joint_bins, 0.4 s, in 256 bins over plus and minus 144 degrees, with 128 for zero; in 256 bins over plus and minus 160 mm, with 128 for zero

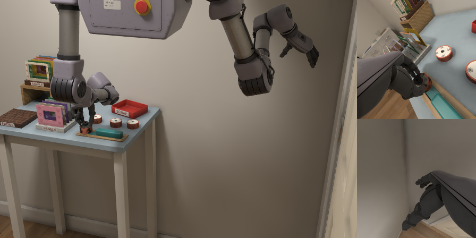R joints 13 19 106 -10 -91 91, 535 -443 341, 46 15 -88, 13 -99 -10, 96, tips 15 -12 123, 26 105 124, 5 106 125, -16 106 122, -40 102 103. L joints -17 1 89 -38 -65 87, 308 370 51, -1 0 -100, -31 -95 0, 35, tips 15 -22 124, 23 -72 125, 5 -72 125, -11 -40 65, -27 -38 58. Torso joints 781. Base. Camera -1211 -495 816, 88 27 -40, 29 -96 1

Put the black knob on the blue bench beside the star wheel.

128 128 128 128 128 128 255 128 128 128 128 128 128 128 128 128 128 128 128 128 128 128 121 137 134 152 149 85 92 128 128 128 128 128 128 128 128 128 128 128 128 128 128 128 128 128 128 128
